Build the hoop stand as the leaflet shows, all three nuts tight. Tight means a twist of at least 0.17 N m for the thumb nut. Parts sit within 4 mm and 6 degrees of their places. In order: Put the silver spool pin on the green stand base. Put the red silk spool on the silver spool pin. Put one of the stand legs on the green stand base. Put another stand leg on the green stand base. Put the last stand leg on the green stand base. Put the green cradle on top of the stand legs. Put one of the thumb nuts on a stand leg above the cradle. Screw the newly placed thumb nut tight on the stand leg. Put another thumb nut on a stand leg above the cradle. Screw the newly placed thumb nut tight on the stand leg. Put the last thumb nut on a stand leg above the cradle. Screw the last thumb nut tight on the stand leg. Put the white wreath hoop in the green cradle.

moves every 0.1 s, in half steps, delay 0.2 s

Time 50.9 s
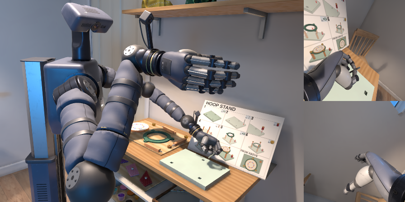C516 R538513370600500496496507400096t515488623i521606624m504606625r487607622l472604602e472573349 L575629487494552415401485498000t518464606i520448607m507455565r490458558l479459553e497575577

L485502500548520512500
L489502500551514509500
L491504499552510506500
L491508499552504504500
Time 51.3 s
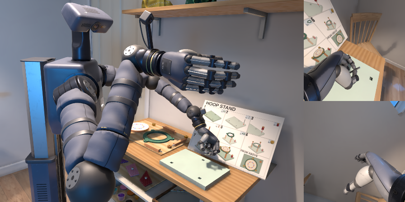C516 R538513370600500496496507400096t515488623i521606624m504606625r487607622l472604602e472573349 L570630488474579445404473507000t518464607i519448608m507455565r490458558l478459552e506557570

L496510500553500502500
L499510498553496497500e525466425
L502514499552492494500e519486427
L504518500551488492500e518504423
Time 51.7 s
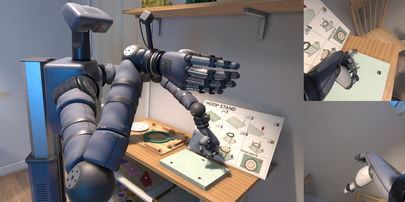C516 R538513370600500496496507400096t515488623i521606624m504606625r487607622l472604602e472573349 L569633489472594480404471496000t518464607i519448608m507455565r490458558l478459552e512547555

L509522501549486488500e513524418
L515526500548484484500e507532414
L520530500545482483500e499546416
L517528499536484487500e495554426
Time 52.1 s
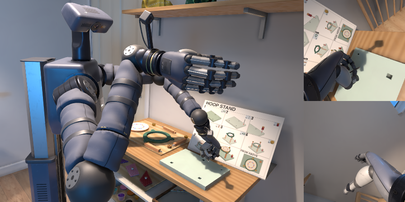C516 R538513370600500496496507400096t515488623i521606624m504606625r487607622l472604602e472573349 L571637491480597509404482479000t518464607i519448608m507455565r490458558l478459552e514549543

L511528500526488489500e492554445
L507522501517494493500e492544466
L503514501507496497500e495530483
hold
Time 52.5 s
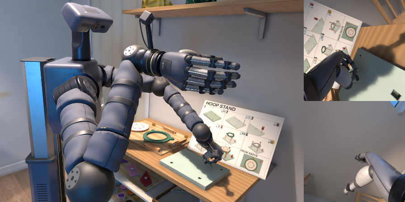C516 R538513370600500496496507400096t515488623i521606624m504606625r487607622l472604602e472573349 L575643491487594531406498466000t518464607i519448608m507455565r490458558l478459552e513559527

hold
L500502500500502500500
hold
L498500501
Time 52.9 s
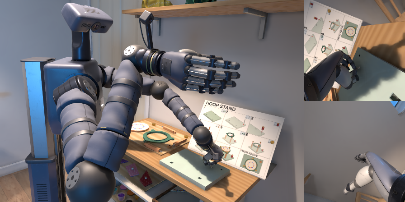C516 R538513370600500496496507400096t515488623i521606624m504606625r487607622l472604602e472573349 L575644492487593533406499465000t518464607i519448608m507455565r490458558l478459552e513563525

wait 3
L500500500
L500502500
L500506500e499514498
L500506500e498518501
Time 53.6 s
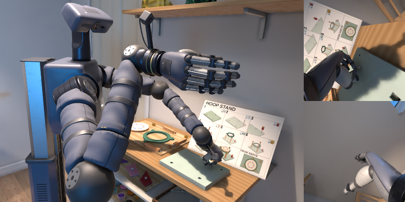C516 R538513370600500496496507400096t515488623i521606624m504606625r487607622l472604602e472573349 L575644492487593533406499466000t518464607i519448608m507455565r490458558l478459552e513563525

L500506500e498516501
L500506500e496516502
L501508502e496516502
L501508502e496514502
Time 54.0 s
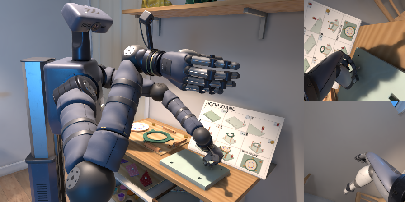C516 R538513370600500496496507400096t515488623i521606624m504606625r487607622l472604602e472573349 L575645491487593533406499466000t518464607i519448608m507455565r490458558l478459552e512566525

L500508500e497514499
L500506500502498499500e495514498
L500506500e495514498
L498506501e496512502
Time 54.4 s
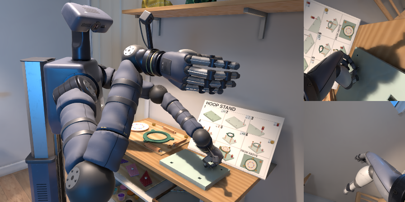C516 R538513370600500496496507400096t515488623i521606624m504606625r487607622l472604602e472573349 L575647492487593533406500465000t518464607i519448608m507455565r490458558l478459552e511570525

Le497508503
hold
L500502500
hold
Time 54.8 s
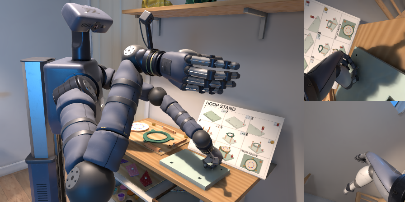C516 R538513370600500496496507400096t515488623i521606624m504606625r487607622l472604602e472573349 L575647492487593534406500465000t518464607i519448608m507455565r490458558l478459552e511572526

hold
L500500500
L500496500e497504508
L500488500e498504512
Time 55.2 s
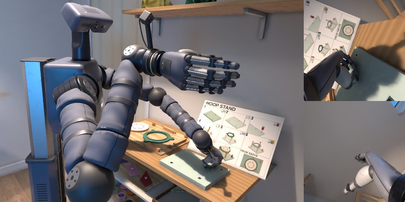C516 R538513370600500496496507400096t515488623i521606624m504606625r487607622l472604602e472573349 L575647492487593534406500465000t518464607i519448608m507455565r490458558l478459552e511572525

L500478500497500499500e503494516
L503466501490502496500e511478530
L505456502481502495500
L509450501469504493500
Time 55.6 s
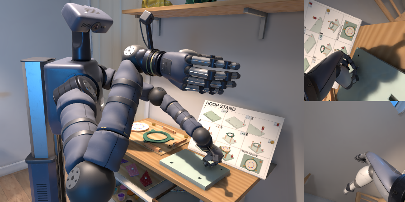C516 R538513370600500496496507400096t515488623i521606624m504606625r487607622l472604602e472573349 L575644491488594532406500465000t518464607i519448608m507455565r490458558l478459552e511572528

L511446500459506491500t501496497i500503498m500500499r500499499
L513448501454504489500
L513454501450504489500
L515462500449506487500
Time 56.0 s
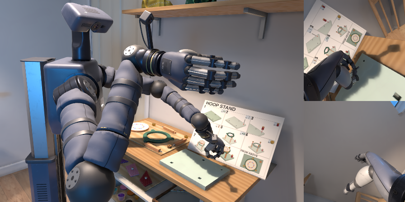C516 R538513370600500496496507400096t515488623i521606624m504606625r487607622l472604602e472573349 L578633491495600508405498469000t518464607i519448607m507455565r490458557l478459552e512566542

L515472500449506487500
L514482498449506487500
L514488498449506487500
L514496498449506487500
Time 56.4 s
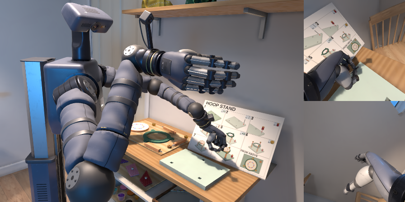C516 R538513370600500496496507400096t515488623i521606624m504606625r487607622l472604602e472573349 L582625489505594465403496475000t518464606i519448607m507455564r490457557l478459552e506568563

L515502500449506487500
L515512500449506487500
L514520498449506487500
L514530496450506489500
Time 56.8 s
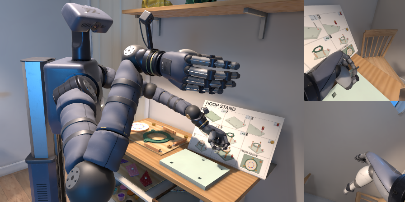C516 R538513370600500496496507400096t515488623i521606624m504606625r487607622l472604602e472573349 L585625487511573432402497481000t518464606i519448607m507455564r490457557l478459552e500577571

L513536495454506489500
L511536495466502491500
L510530498477500492500
L504522500488502496500
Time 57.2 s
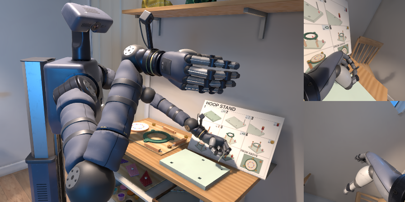C516 R538513370600500496496507400096t515488623i521606624m504606625r487607622l472604602e472573349 L588630485512548413401499485000t518464606i519448607m507455564r490457557l478459552e498581570

L503512501495502498500
L500504500
hold
hold
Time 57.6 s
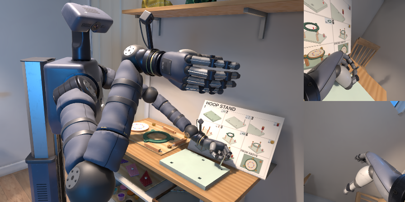C516 R538513370600500496496507400096t515488623i521606624m504606625r487607622l472604602e472573349 L589634485513540409401500486000t518464606i519448607m507455564r490457557l478459552e501580566

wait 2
L500500500497500499500
L499502498494500496500
L500502496491500493500
L501502493490502491500
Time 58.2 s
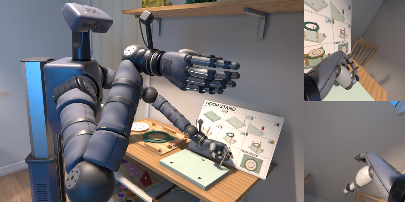C516 R538513370600500496496507400096t515488623i521606624m504606625r487607622l472604602e472573349 L589634485513539409401501486000t518464606i519448607m507455564r490457557l478459552e501581566

L500502494488502492500
L500504494488502492500
L500502496490502491500
L499500498493502494500
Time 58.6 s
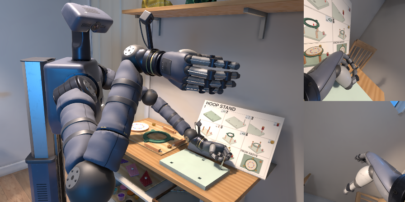C516 R538513370600500496496507400096t515488623i521606624m504606625r487607622l472604602e472573349 L589634484514532406401505487000t518464606i519448607m507455564r490457557l478459552e501583563

L499502498497500497500
hold
hold
hold
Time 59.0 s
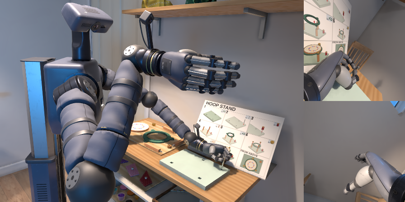C516 R538513370600500496496507400096t515488623i521606624m504606625r487607622l472604602e472573349 L589635483515526405401509487000t518464606i519448607m507455564r490457557l478459552e500586561

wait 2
L501502502
L499504503
L498506501499502498500
L499508503
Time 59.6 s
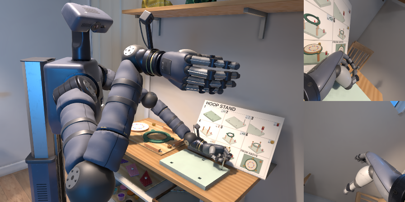C516 R538513370600500496496507400096t515488623i521606624m504606625r487607622l472604602e472573349 L589635483515526405401509487000t518464606i519448607m507455564r490457557l478459552e500586561

L501508502500500500500
L501506502
L500504504503500501500
L498502505504500500500
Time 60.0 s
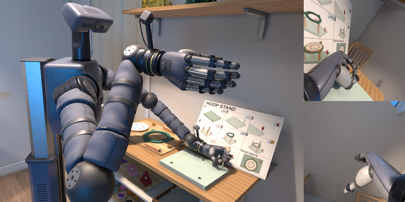C516 R538513370600500496496507400096t515488623i521606624m504606625r487607622l472604602e472573349 L589637484514526404401509488000t518464606i519448607m507455564r490457557l478459552e501586559

L499502507504500500500
L500504504504500500500
L500504504504500500500
hold
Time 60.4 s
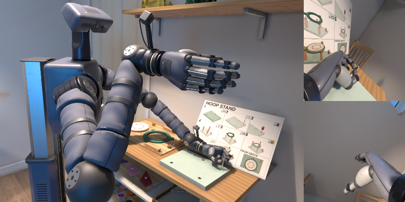C516 R538513370600500496496507400096t515488623i521606624m504606625r487607622l472604602e472573349 L589638485514529405401509488000t518464606i519448607m507455564r490457557l478459552e500586560

hold
hold
hold
L500502500503500501500
hold
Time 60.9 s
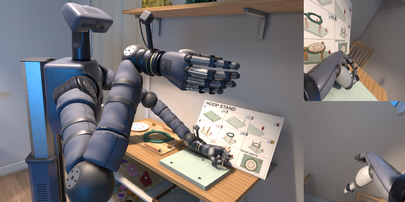C516 R538513370600500496496507400096t515488623i521606624m504606625r487607622l472604602e472573349 L589638485514530406401509488000t518464606i519448607m507455564r490457557l478459552e500585561

L498504501503500501500
L498504501504500500500
L500504500504500500500
L501504502
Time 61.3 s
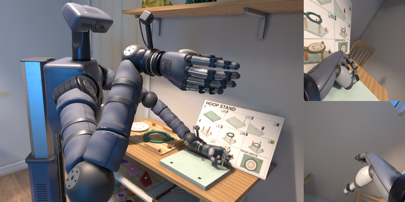C516 R538513370600500496496507400096t515488623i521606624m504606625r487607622l472604602e472573349 L589639485514532406401509488000t518464606i519448607m507455564r490457557l478459552e501585561

L501504502503500501500
hold
Lt499495497i501503499
L498500501
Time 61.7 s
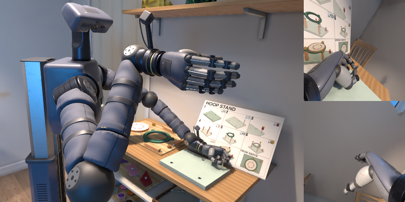C516 R538513370600500496496507400096t515488623i521606624m504606625r487607622l472604602e472573349 L589640485514534407401509488000t519464606i519448607m507455564r490457557l478459552e501585561

hold
hold
hold
Lt499498499i500502499
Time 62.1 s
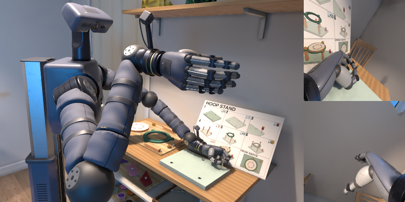C516 R538513370600500496496507400096t515488623i521606624m504606625r487607622l472604602e472573349 L589640485514534407401509489000t519464606i520448608m507455564r490457557l478459552e501585561

Lt500501500i500501500
Lt500502500i500498500
Lt500503500i500497500
Lt500504500i500494500m500500501
Lt499511501i498486500m500501505r500502503l500501503
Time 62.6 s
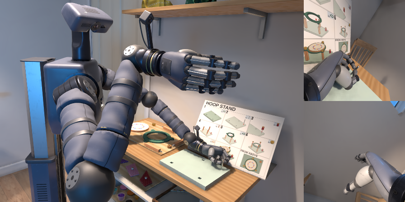C516 R538513370600500496496507400096t515488623i521606624m504606625r487607622l472604602e472573349 L589640485514534407401509488000t518465606i520448608m507455564r490457557l478459552e501585561

Lt498517502i497479500m500501507r500503504
Lt497514502i496480501m499501507r500503504l501502505
Lt498509501m499500505r500500505
Ll501501503
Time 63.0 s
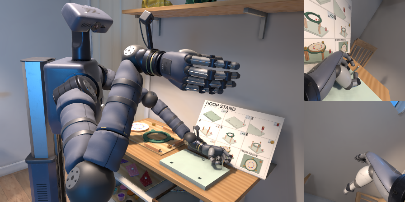C516 R538513370600500496496507400096t515488623i521606624m504606625r487607622l472604602e472573349 L589640485514534407401509489017t517476607i518433608m507456569r490459560l478459554e501585561

Lr500499503
L500500500m500500501r500500502l500500502
hold
L501498502
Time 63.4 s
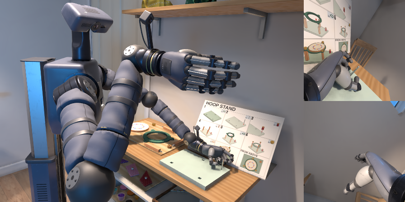C516 R538513370600500496496507400096t515488623i521606624m504606625r487607622l472604602e472573349 L589640485514534407401509489031t516485608i516420609m506457574r490460565l479461559e501585561

L500496504
L499492507
L496484512
L497474519
L499462522
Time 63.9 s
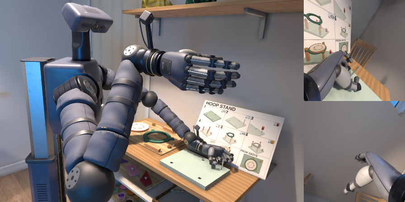C516 R538513370600500496496507400096t515488623i521606624m504606625r487607622l472604602e472573349 L589639486514534407401509488031t516485608i516420609m506457574r490460566l479461560e501584562

L498452516
L498454510
L497462503
L498476501
